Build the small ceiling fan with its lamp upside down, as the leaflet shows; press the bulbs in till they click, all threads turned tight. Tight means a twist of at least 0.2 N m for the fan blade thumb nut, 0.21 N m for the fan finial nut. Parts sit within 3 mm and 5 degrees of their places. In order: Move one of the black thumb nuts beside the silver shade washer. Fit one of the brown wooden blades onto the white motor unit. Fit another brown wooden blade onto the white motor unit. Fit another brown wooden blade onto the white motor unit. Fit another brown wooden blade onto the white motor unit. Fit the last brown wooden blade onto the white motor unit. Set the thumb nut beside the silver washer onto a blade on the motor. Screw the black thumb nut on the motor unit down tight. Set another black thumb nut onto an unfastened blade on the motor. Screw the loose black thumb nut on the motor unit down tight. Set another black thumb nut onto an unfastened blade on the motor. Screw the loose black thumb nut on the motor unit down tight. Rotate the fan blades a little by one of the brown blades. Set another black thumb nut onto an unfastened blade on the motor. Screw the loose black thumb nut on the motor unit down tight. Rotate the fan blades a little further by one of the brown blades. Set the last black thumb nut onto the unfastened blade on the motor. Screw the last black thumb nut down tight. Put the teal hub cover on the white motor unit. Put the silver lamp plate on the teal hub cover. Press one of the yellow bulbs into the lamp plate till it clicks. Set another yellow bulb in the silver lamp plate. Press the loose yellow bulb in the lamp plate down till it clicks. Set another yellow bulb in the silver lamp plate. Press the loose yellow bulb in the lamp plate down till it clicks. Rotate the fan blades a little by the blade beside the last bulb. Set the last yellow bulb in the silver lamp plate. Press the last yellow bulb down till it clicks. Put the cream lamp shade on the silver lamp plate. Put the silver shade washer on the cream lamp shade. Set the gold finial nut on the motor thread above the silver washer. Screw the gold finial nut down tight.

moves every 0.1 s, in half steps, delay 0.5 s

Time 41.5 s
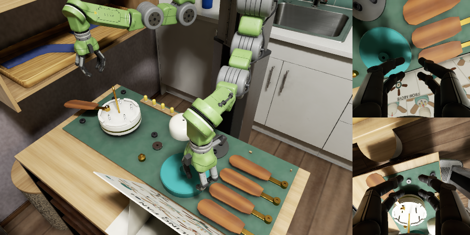C544 R407654487500600500577500563031t518477647i518524647m482523646r482476647e470613527 L516670360500600500562500421028t518522647i518478646m482478647r482522647e545630427

L613518521500412500500
L614518526501412498500
L610520529501416498500
L599516524499426497500e529514521
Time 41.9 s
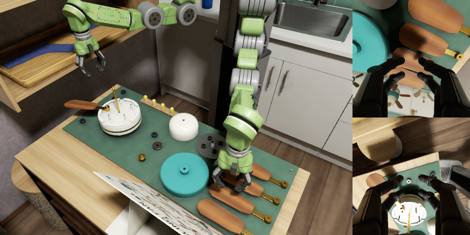C544 R407654487500600500577500563031t518477647i518524647m482523646r482476647e470613527 L541675360500600500598500482028t518522647i518478646m482478647r482522647e556635431

L584514523501436498500e523508516
L562508517501454498500e517506507
L539506513500470500500e510506506
L519502506498486499500
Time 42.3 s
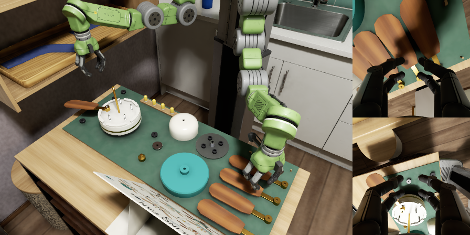C544 R407654487500600500577500563031t518477647i518524647m482523646r482476647e470613527 L565679364499600500588501547028t518522647i518478646m482478647r482522647e565639437

hold
hold
hold
hold
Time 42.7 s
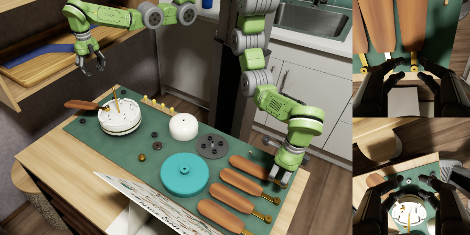C544 R407654487500600500577500563031t518477647i518524647m482523646r482476647e470613527 L581682368500600500562500579028t518522647i518478646m482478647r482522647e570642440

hold
L498498503
hold
hold
hold
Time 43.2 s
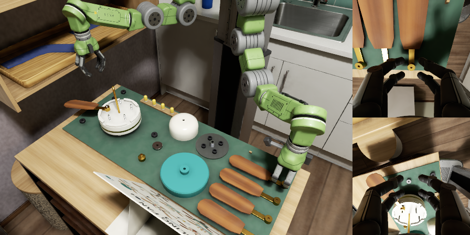C544 R407654487500600500577500563031t518477647i518524647m482523646r482476647e470613527 L583683368500600499559500581028t518522647i518478646m482478647r482522647e571643441

L500504504
L499512506
L497522505502500501500
L497528505
L499528506
L500522504
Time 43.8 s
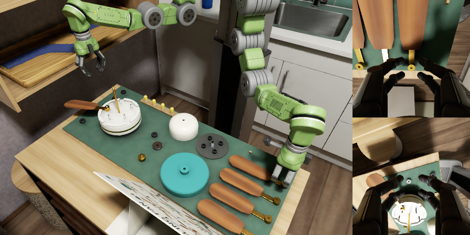C544 R407654487500600500577500563031t518477647i518524647m482523646r482476647e470613527 L582683368500600499559500581028t518522647i518478646m482478647r482522647e571643441

hold
hold
hold
Lt500494500i500504501m500505500r500495500
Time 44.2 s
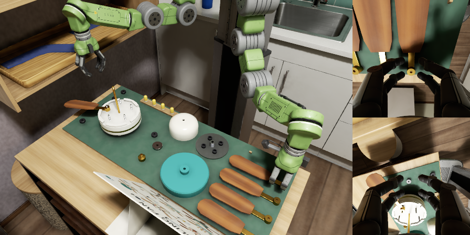C544 R407654487500600500577500563031t518477647i518524647m482523646r482476647e470613527 L582687369500600500559500581028t518522647i518478646m482478647r482522647e570645442

hold
Lt500494500i500504501m500506500r500495500
Lt500494500i500506500m500506500r500495500
Lt500494500i500506500m500501500r500499500
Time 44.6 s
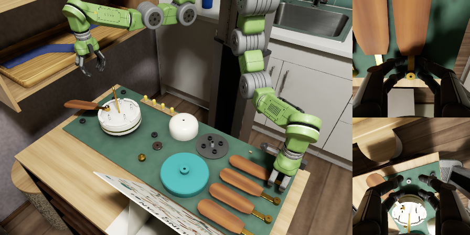C544 R407654487500600500577500563031t518477647i518524647m482523646r482476647e470613527 L582690369500600500559500581028t518522647i518478646m482478647r482522647e570646443

Lt500494499i500507499
Lt500494499i500506499m500500499
Lt500495500i500506500
L502500501t500496500i500505500
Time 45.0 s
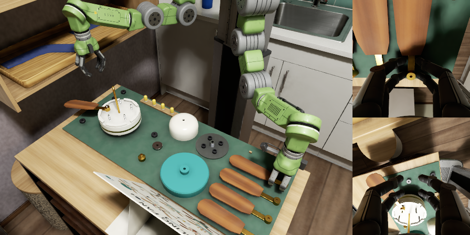C544 R407654487500600500577500563031t518477647i518524647m482523646r482476647e470613527 L582690369500600500559500581017t518516647i518482647m482482647r482518647e570646443

Lt500499500i500505500
Lt500497498i500505498m500506498r500494498
Lt500491496i500512494m500514495r500486495
Lt500486493i500520489m500521491r500478491
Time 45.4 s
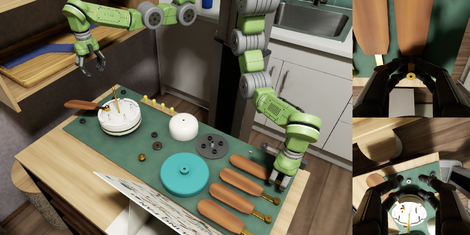C544 R407654487500600500577500563031t518477647i518524647m482523646r482476647e470613527 L582690369500600500559500581002t518508646i518490646m482482647r482518647e570646443

Lt500484492i500522488m500521491r500477490
Lr500478490
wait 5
L501496503
L501488503
L502474501t500487494i500519491m500517493r500482493
L499464502t500489494i500516492m500514494r500486494
L490456501t500488494i500517491m500515494r500484494
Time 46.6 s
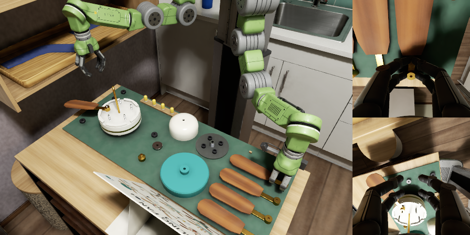C544 R407654487500600500577500563031t518477647i518524647m482523646r482476647e470613527 L582690369499600500559500581000t518507647i518491647m482484646r482516647e570646443

L475452499t500489495i500516492r500485495
L450450495
L429452492
L408452487
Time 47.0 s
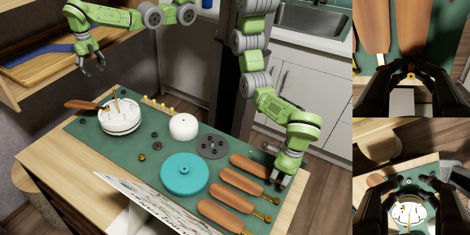C544 R407654487500600500577500563031t518477647i518524647m482523646r482476647e470613527 L582688369499600500559500581000t518507647i518491647m482484646r482516646e570645442

L396452484500500500500
L390452488t500488494i500517491r500484493
L389452492t500487493i500519490m500518493r500482492
L389450496t500485492i500521488m500520491r500480491
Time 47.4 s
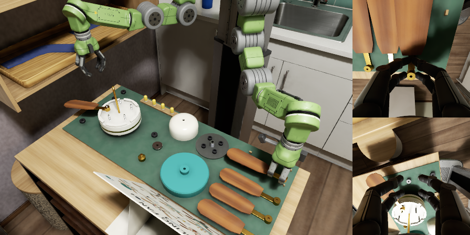C544 R407654487500600500577500563031t518477647i518524647m482523646r482476647e470613527 L578679369500600500559500581000t518507647i518491647m482484646r482516647e569640441

L391450502i500522488m500521491r500479491
L390448506
L391448509
L392450516
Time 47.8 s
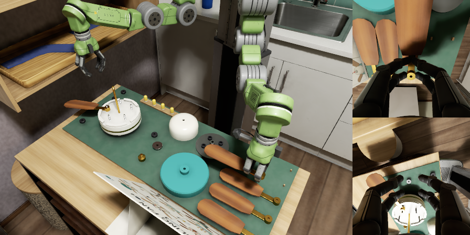C544 R407654487500600500577500563031t518477647i518524647m482523646r482476647e470613527 L554668365501600500559499581000t518507647i518491647m482484646r482516647e562633436

L392454523
L393460531
L392462540
L394466548501504503500
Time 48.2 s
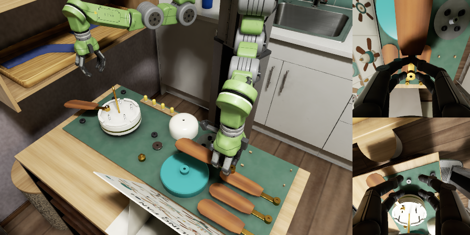C544 R407654487500600500577500563031t518477647i518524647m482523646r482476647e470613527 L530658365501600500559499581000t518507646i518491647m482484646r482516646e553623433

L398468554501508503500
L402470562501516503500
L406472571501524503500
L412472577501530503500
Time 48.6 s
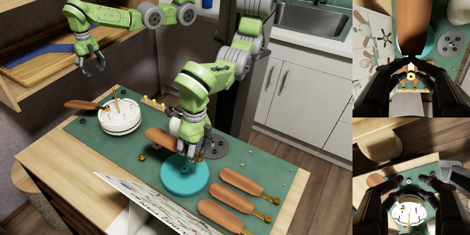C544 R407654487500600500577500563031t518477647i518524647m482523646r482476647e470613527 L506648369501600500559499581000t518507646i518491647m482484646r482516646e542613431

L417474584501534503500
L423480590501536503500
L429488595502534501500
L436494599502534501500
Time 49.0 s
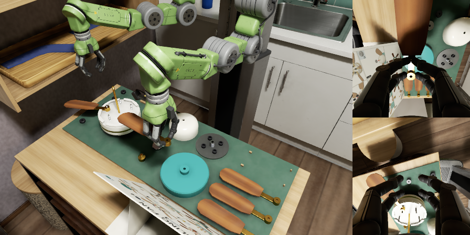C544 R407654487500600500577500563031t518477647i518524647m482523646r482476647e470613527 L484642380500600501564499577000t518507646i518491647m482484646r482516646e532607433

L440498604502534501500
L446502607503534502500
L451502610503532502500
L459502612501530503500
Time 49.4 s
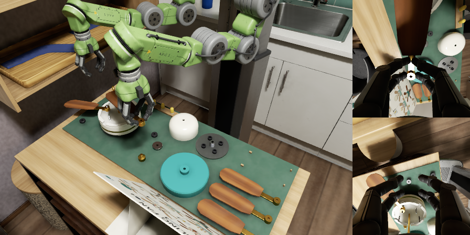C544 R407654487500600500577500563031t518477647i518524647m482523646r482476647e470613527 L467637395500600501578500562000t518507646i518491647m482484646r482516646e523602440

L462502614501530503500
L468506613502530501500t501485492i499523487r499480491
L471510608502528501500
L476524590503522502500
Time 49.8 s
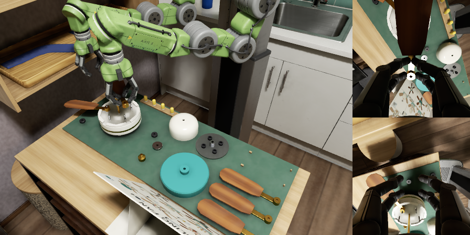C544 R407654487500600500577500563031t518477647i518524647m482523646r482476647e470613527 L451637420500600502593499537000t518507646i518491647m482484646r482516646e517601449

L483540571503516502500
L491562543502510501500
L497578521502506501500
L502578508
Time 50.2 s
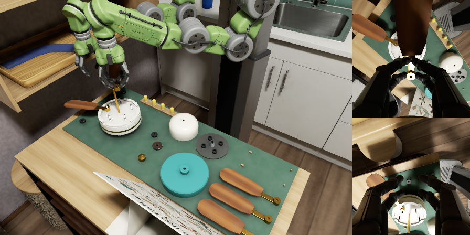C544 R407654487500600500577500563031t518477647i518524647m482523646r482476647e470613527 L443638441500600502598500518000t518507646i518491647m482484646r482516646e513603459

L503566502t500488494i500519490r500481491
L504550500i500520490r500489495
L503530499
L503512499500500500500t499500502i500502501m500496504r500503504
